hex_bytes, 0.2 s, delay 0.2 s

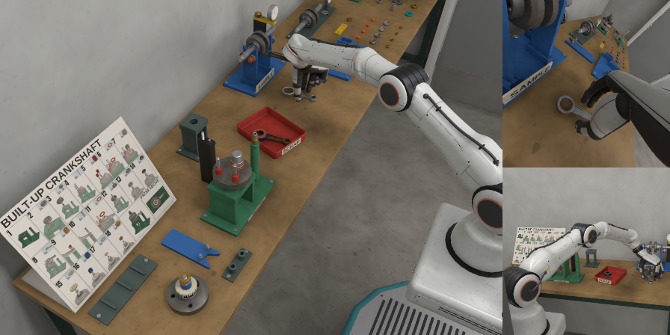R 189 1085 1413, -1 100 0, 45 1 89, 46, tips 21 34 176, 33 102 178, 9 100 178, -14 57 93, -30 56 84. Base. Camera 1111, 0 73 69, 100 0 0

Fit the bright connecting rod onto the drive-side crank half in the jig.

800800800800800800AF77FB7E28088008008007FC80D8078008008007FD800817800800800
